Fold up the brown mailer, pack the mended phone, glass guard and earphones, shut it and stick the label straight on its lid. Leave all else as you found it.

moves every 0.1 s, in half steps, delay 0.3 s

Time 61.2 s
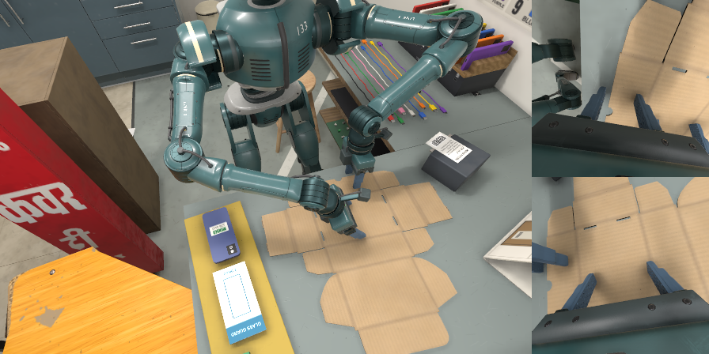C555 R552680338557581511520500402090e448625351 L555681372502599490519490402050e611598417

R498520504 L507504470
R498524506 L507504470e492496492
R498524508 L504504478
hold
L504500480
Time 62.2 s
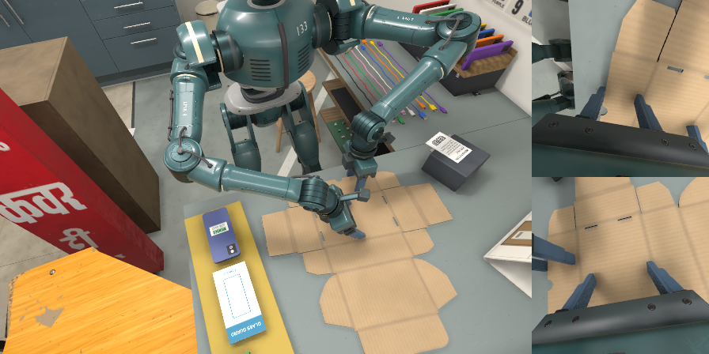C555 R552680338558581511520500402090e448626351 L556681369502600492519492402052e610598416

L502468476
L502474478
L498496506
L493522538
L495538534
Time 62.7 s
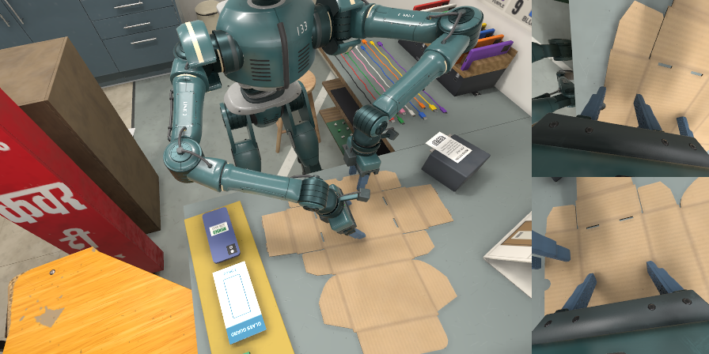C555 R552680338558581511520499402089e447626351 L556674366502600490519490402050e610595416

L498544514
L500530500
L502510492
L504506480
L507504472
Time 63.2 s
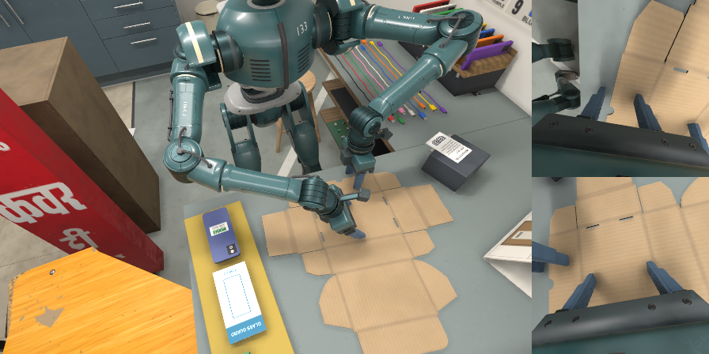C555 R552680338558581511520499402089e448626351 L555681372502599490519490402050e611598417

L504496476
L502486488496500500495
L502474494
L502468492
L504466488498498500494e498476504
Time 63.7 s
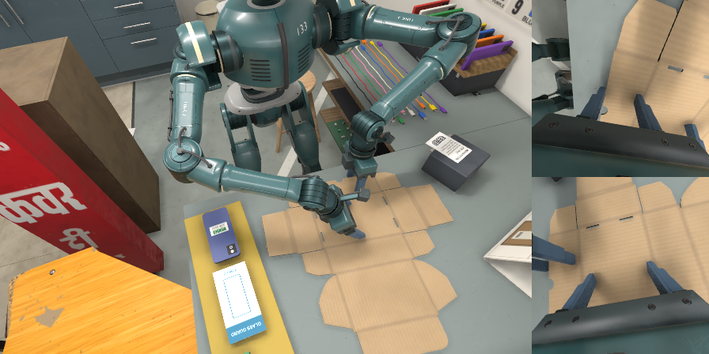C555 R552680338558581511520499402089e447626351 L556680369502600491519491402049e610598416

L502466488
L502470486500500500494
L504476482
L506482476500500500494
L507486474
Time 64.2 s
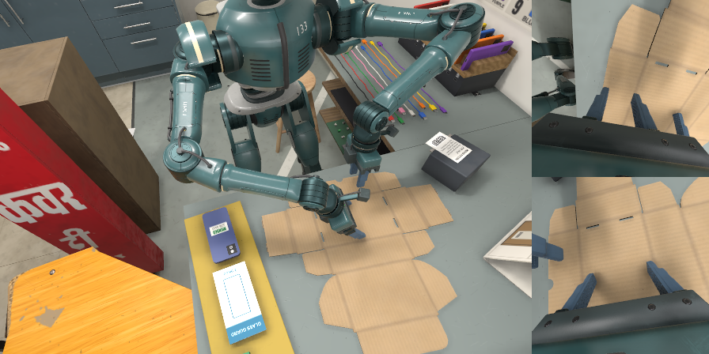C555 R552680338558581511520499402089e447626351 L556671366502599489520489403034e610593417

R500520504 L504494476500500500494
R500518502 L504502482
R500516502 L502506490498500500494
L500506498
L500504502498500500494
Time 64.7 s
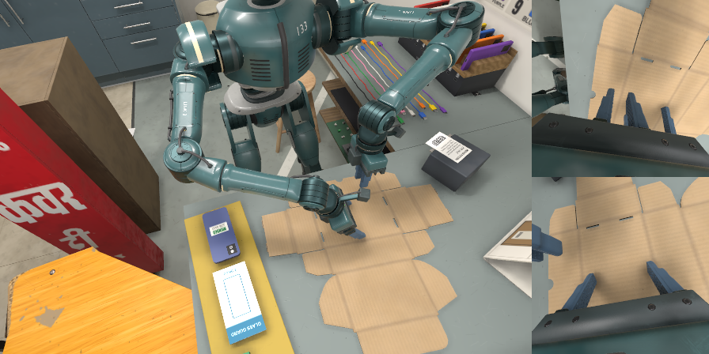C555 R552680338557581511520500402089e448625351 L557668361502599489520489403022e608593416

hold
L502502500500500500496
hold
L502502498500500500497
L500502498
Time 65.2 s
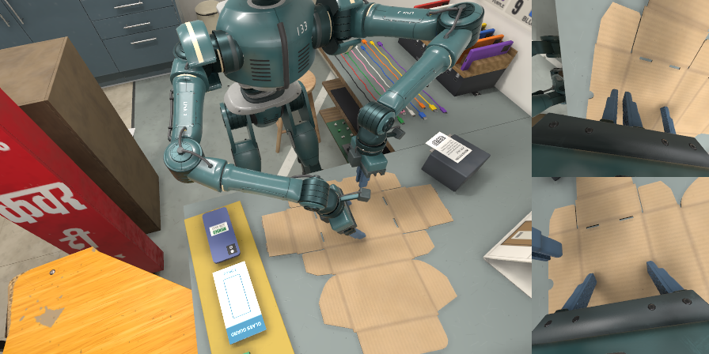C555 R552680338557581511520500402090e448625351 L557669361502599488519488403003e609593416

hold
hold
L500498510502500500515
L498494522502502500529
L495492526
L495496526502500500537
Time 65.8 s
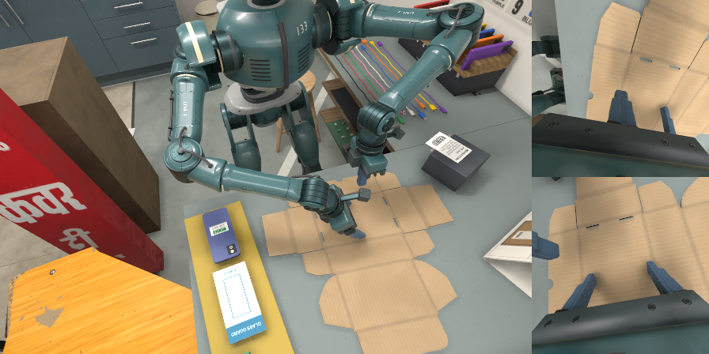C555 R552680338557581511520500402090e448625351 L557669361502599488519488403000e609593416

L497500526502500500500
L497510526502502500525
L498538520
L498562514
L500564506e496526488
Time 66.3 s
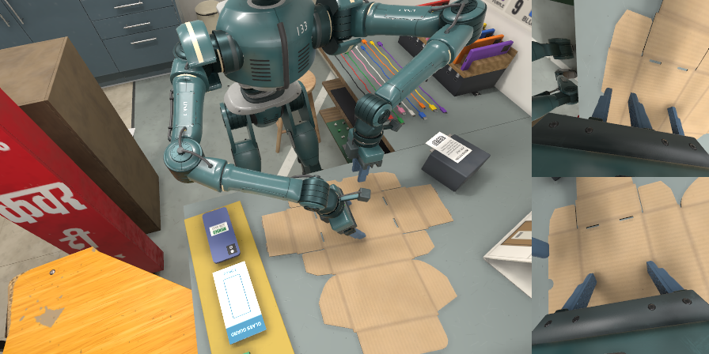C555 R552680338557581511520500402090e448625351 L556668368502599489518489402039e611592419

L500550502e498518492
L500528500e496508494
Le500506498
hold
hold
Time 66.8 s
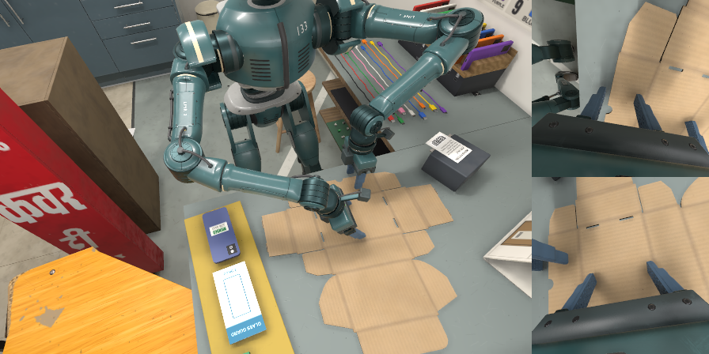C555 R552680338557581511520500402090e448626351 L555681371502599490518489402050e611597417

L502510490502500502506
L504512484
L504514480502500500500
L506514476
L507512472
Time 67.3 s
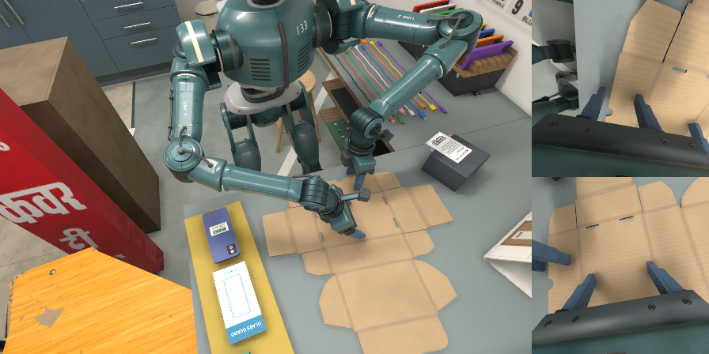C555 R552680338557581511520500402090e448625351 L556681370501600491518491402057e610598416

R500516502 L509512472
L506512476
hold
hold
R498520504 L506508480488498498500
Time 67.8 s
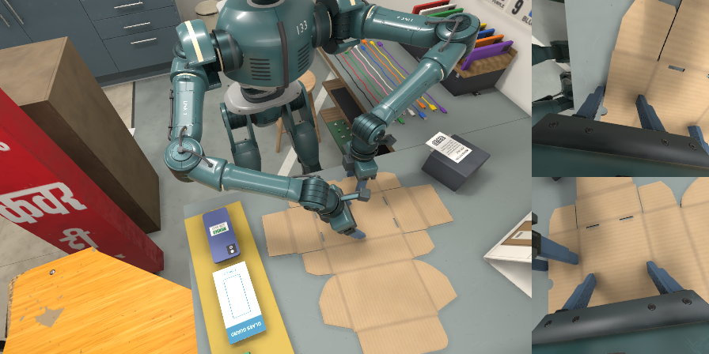C555 R552680338557581511520499402090e448625351 L556681368501600495517495402058e609599415

R498524508 L506506476484498498500
R498526512 L509506474484498498500
R498526514 L509506470484498498500
R498526514 L509506470
L509506470488500498507
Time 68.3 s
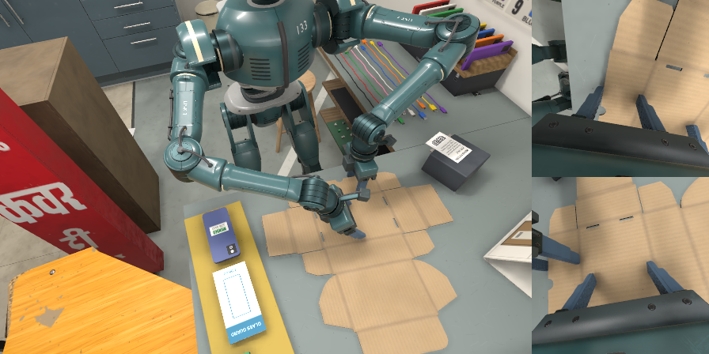C555 R552680338558581511520499402089e448626351 L556681368502600493517492402059e609599415

hold
hold
L509506472486498498500
hold
hold
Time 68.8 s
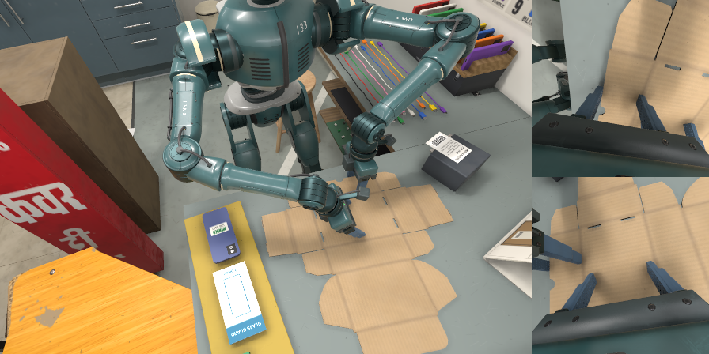C555 R552680339558581511520499402089e447626351 L556681367502600492517492402059e609599415

L509502472
L509496472
L509486472
L504476478
L502464476
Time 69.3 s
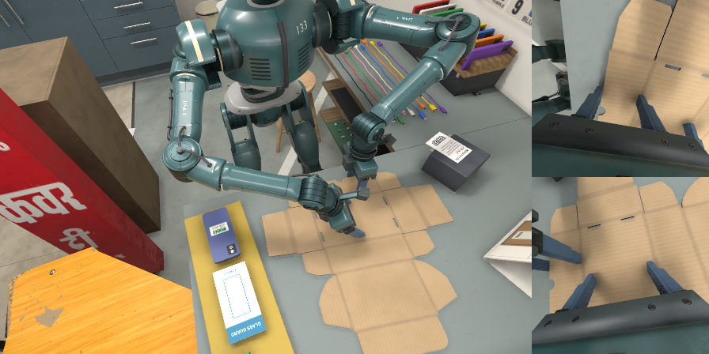C555 R551680339558581511520499402089e447625351 L556681367502600491517490402058e609599415

L503460474
L505458468
L505460466e496478502
L505474472e498486502
Le500494502
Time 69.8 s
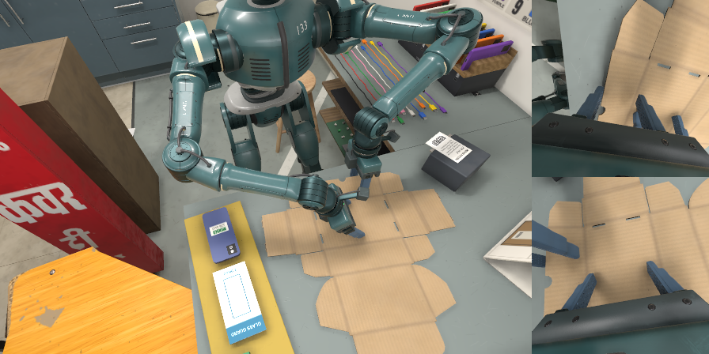C555 R551680339558581511520499402090e447625351 L557674364503599489517488402058e609595416

hold
hold
L504498486498504500504
L506494480498506500500
L506494478498504500504
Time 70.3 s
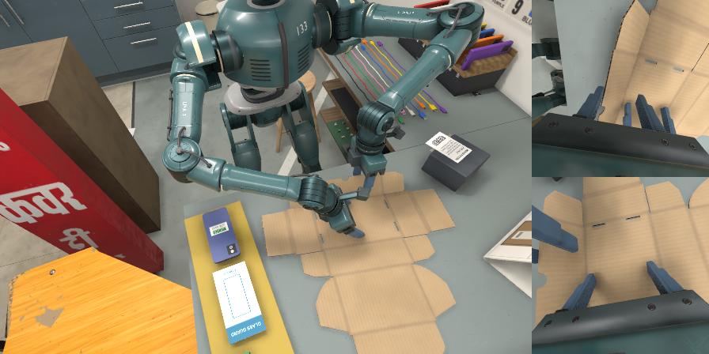C555 R551680339558581511520499402089e447626351 L557670361503599487518487402057e609593416

L504496480502502502504
L504500484502500502504
L504502484502500500504
R500524508 L504504488502500500504
R500520504 L504506492500500500504
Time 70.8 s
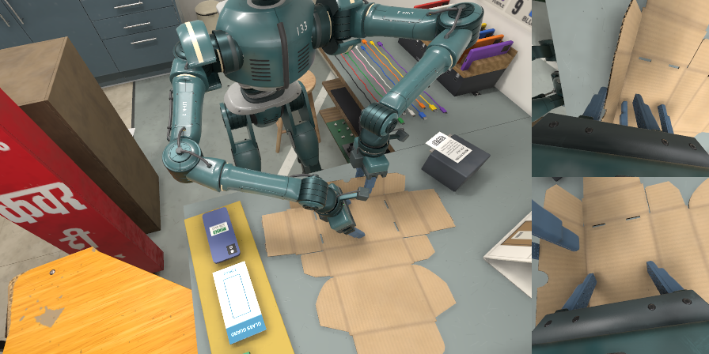C555 R551680339558581511520499402089e447626351 L558668358501599489514489402043e608593415

L502506498498500500504
L502504500496498500504
L502504500496498500504
L502502498498500500504
L502502496498500500504
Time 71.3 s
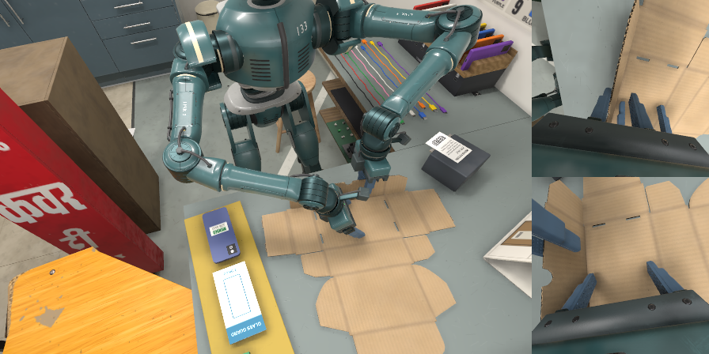C555 R551680339557581511520499402090e447625351 L558669358501599489514489402030e608594415

L502500494500500500504
L502500494500500500504
L502500494500500500504
L502500496498500500504
L502500496498500500504
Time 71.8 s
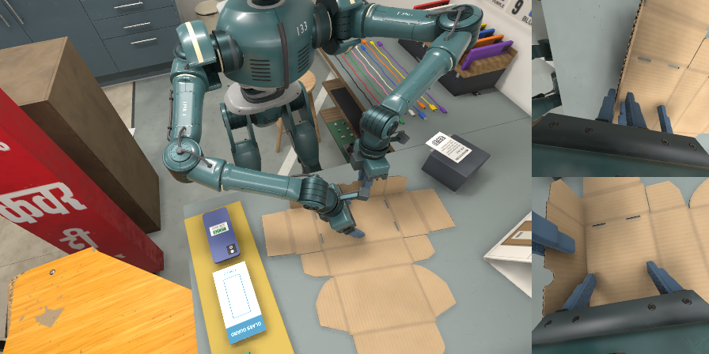C555 R551680339557581511520500402090e447625351 L558669358502599488514488402015e608594415

L502500496500500500504
L502500496500498500504
L502502496500498500504
L502502496500500500500
L502502496500500500504
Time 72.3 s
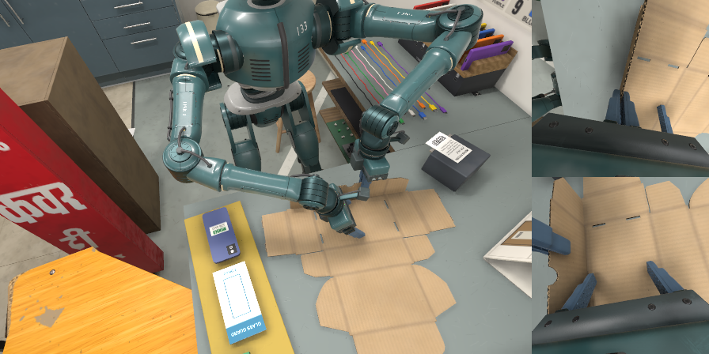C555 R551680339557581511520500402090e447625351 L558669358502599488514488402003e608594415

hold
hold
R488490484500502502494 L502502498
R477460462500506502500
R465440441500510494494
R453446437500510488500
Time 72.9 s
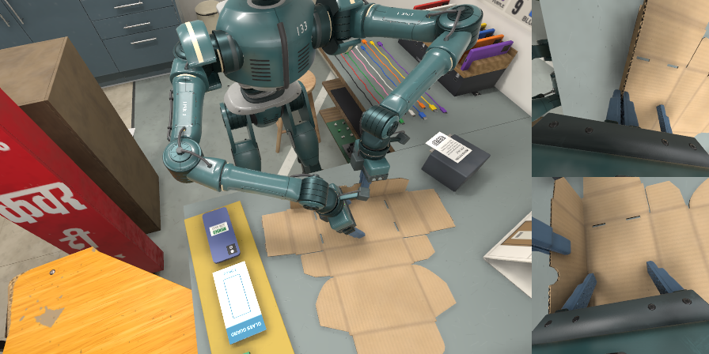C555 R550679338557582511519500402085e447625351 L558669357502599487514487402002e608594415

R441464431502510480494
R437476429503508474500
R433482425503508472494
R433480425503508472500
R433480425503508472494
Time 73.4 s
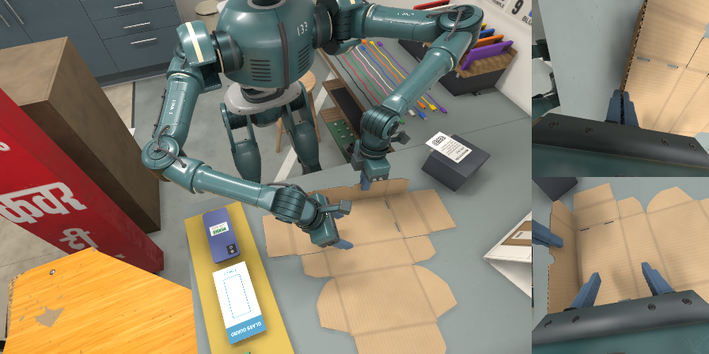C555 R538667321568573507511499401073e433624351 L558669357502599487514487402002e608594415

R433482427503506470500 L500498500
R439488427503506468494 L498482504498498500500
R447494429501506466500 L498460510492498498500
R461502435501504464494 L496436514486498498500
R471508443501504466500 L496420514482496498500e509452532
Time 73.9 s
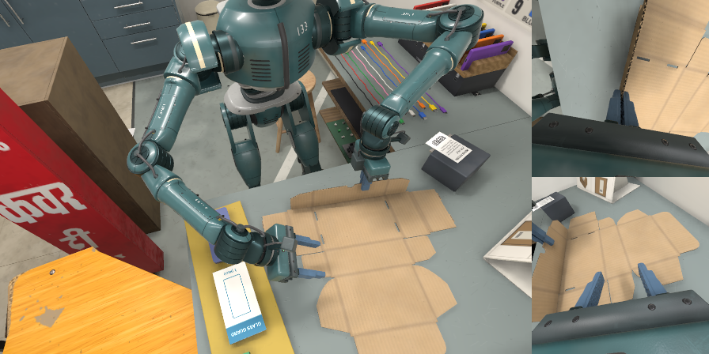C555 R520663301586552503504500400055e423632356 L558668357502599486515486402002e609593416

R485508468500504478494 L496408508480496496500
R496506490 L496402506478496496500
R510526502498500498494 L498406502478496496500
R524550504500500498500 L498416498480496496500
R542550507500500496494 L500434492484498498500
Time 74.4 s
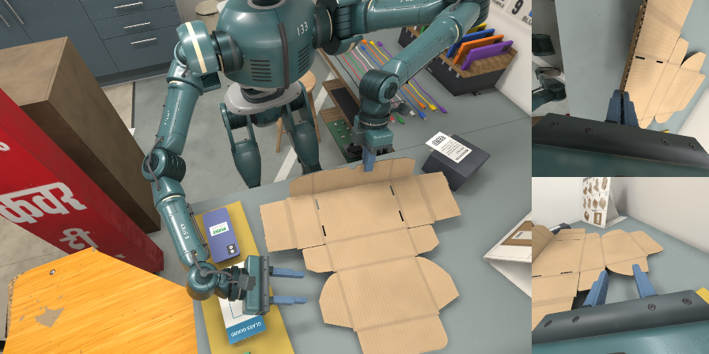C555 R513664289595530501501500400042e429639357 L557646360506595469517469407002e611582424

R556532511500500494500 L500454494488498498500
R566518515500500492494 L500474496
R568508513500500492500
R564504511500500494494
R554502511500502496500 L500504500
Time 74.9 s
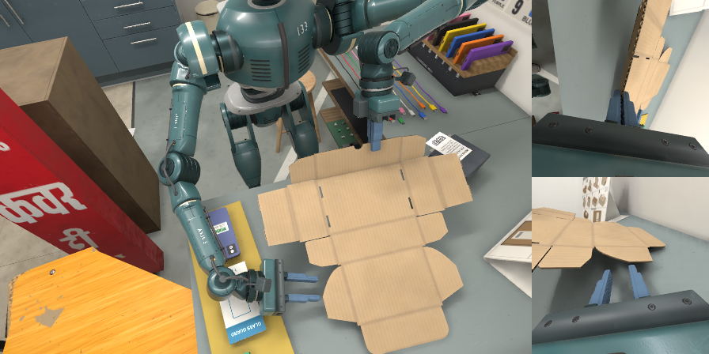C555 R525673292597526501501500400024e439644357 L557631360509590457518456412002e611576429

R532502509500500498494 L498514506e502500504
L496528512498504502500e506506506
R502500500500500500496 L494546518
L494560522
R500500500500500500497 L494574524
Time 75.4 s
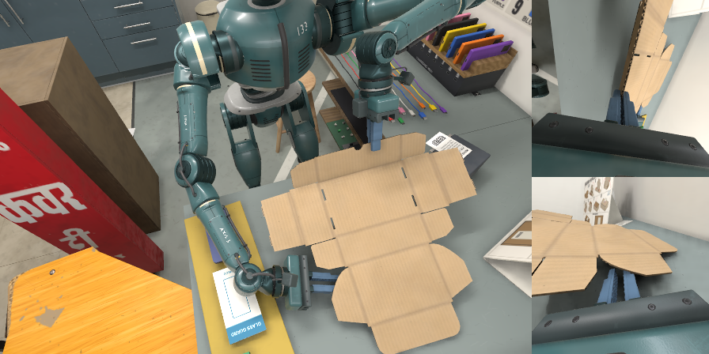C555 R536674294597523501501500400012e446645358 L557633360510590457519456412002e611576429

L494580524
L494584520e502534482
L496586516e500534480
L496580514
L498572510
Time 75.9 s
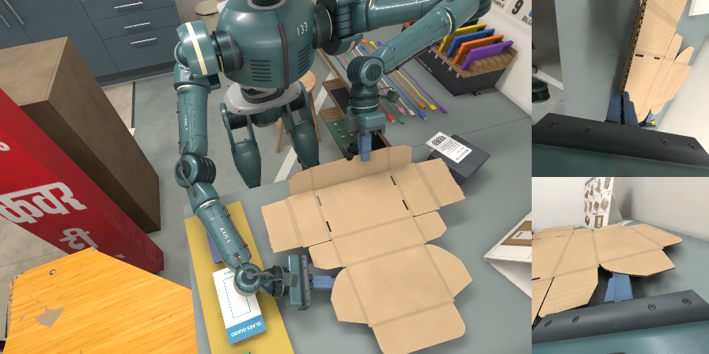C555 R536674294597523501501500400000e446645358 L556653366509589456520455413002e613583426

L498558508
L498542506
L500522502
hold
hold
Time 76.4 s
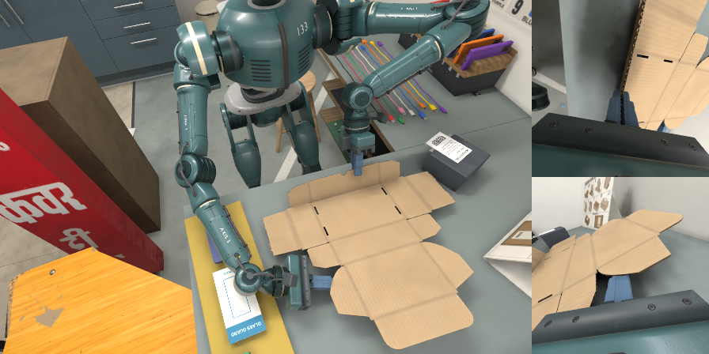C555 R536674294597523501501500400000e446645358 L555669368509589456520455413003e613593422

L500502502
L500502502504504496500
L500502502504508496500
L498502502504514498500
L496502504502518498500
L494500504502520498504
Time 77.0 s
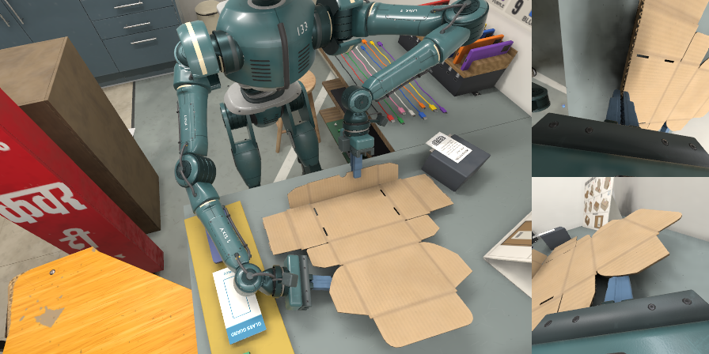C555 R536674294597523501501500400000e446645358 L555670368508589456518455413003e614593422

L494500504
L496500504502508500504
L496502502
L498502502502506500500
hold
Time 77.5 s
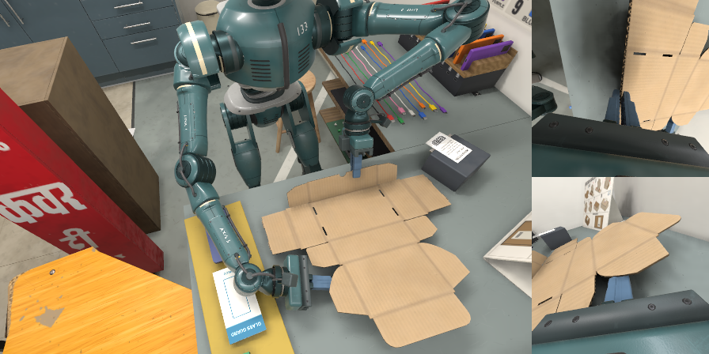C555 R536674294597523501501500400000e446645358 L554670368505589455510455411005e614593423

hold
R494498496 L498502502502502500500
R484496494 L498502502504498500500
R478494492 L498502502504496500500
R480494494 L500500500502496500500
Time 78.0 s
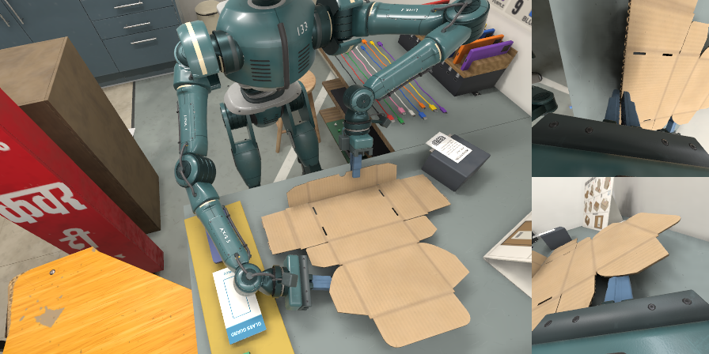C555 R535674294597523501501500400000e446645358 L554670368505589455510455411005e614593423

R488496496
L500500502502502498504
L500502502
Le494490496
hold
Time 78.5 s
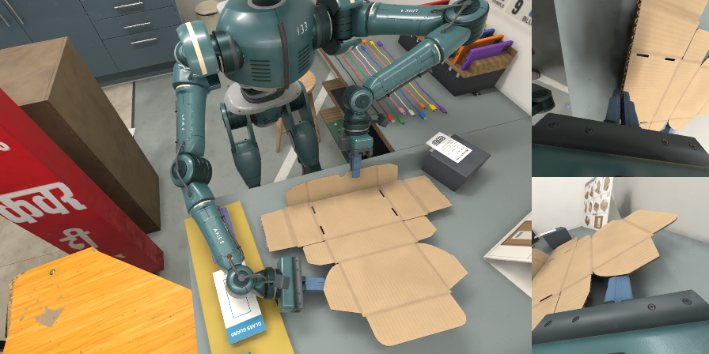C555 R531673293597523501501500400000e444645358 L554670368506589455514455412004e614593423

hold
R500500500 L500502502504502498500
hold
hold
L502504500496492496510
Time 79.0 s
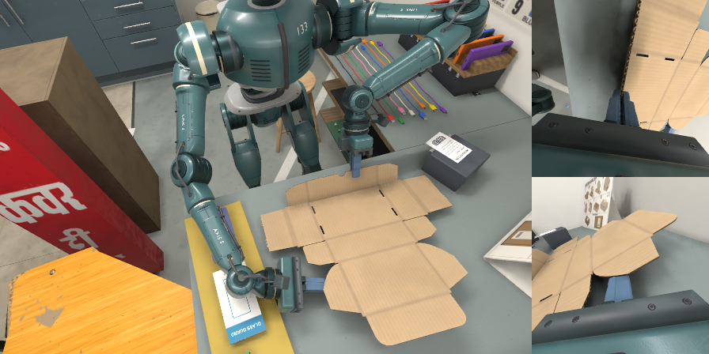C555 R531673293597523501501500400000e444645358 L554670368505589455514455412004e614592422

L504502500488482494522
L502492508488488494500
L498476514490498496520
L500468512494512488500
L500466504500524480509
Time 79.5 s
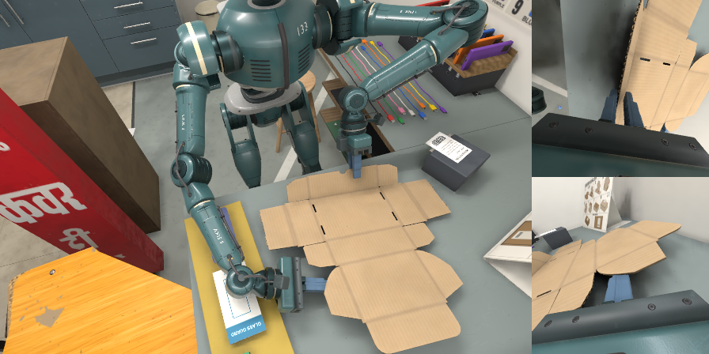C555 R531673293597523501501500400000e444645358 L555670369512586451520449416022e613593421

L500470496502530476500
L500474490502532476506
L500482484502532476500
L498490478502532476507
L499498472502532476500e478478486
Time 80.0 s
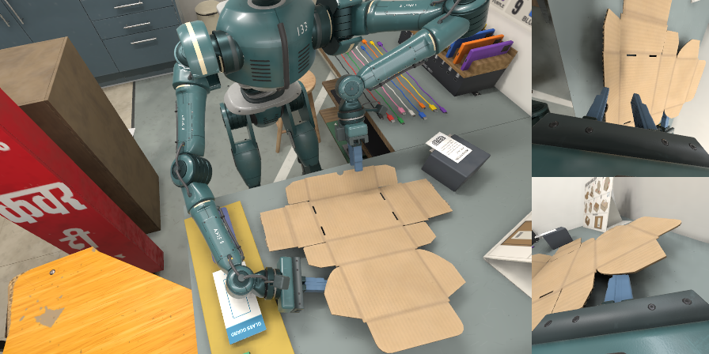C555 R531673293597523501501500400000e444645358 L555662370515583447494447416046e611586422

L499500466502530476507
L499502466502530478500
L497502466502532478507
L499504466502532476500
L497506468500530476507
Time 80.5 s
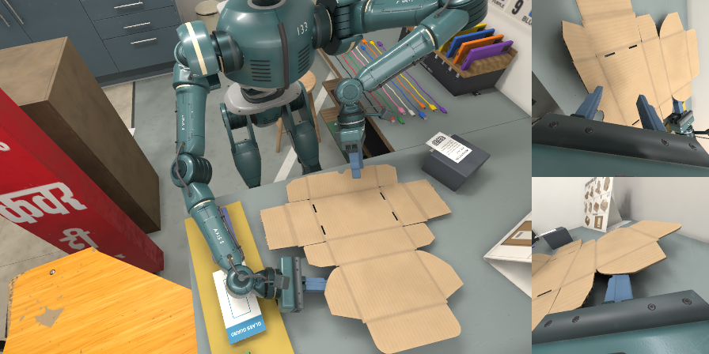C555 R531673293597523501501500400000e444645358 L554661362517581444459454421060e606582418

L497508470500530476500
L497512470502530478506
L495516472502530478500
L492520476502532476507
L494522478502532476500
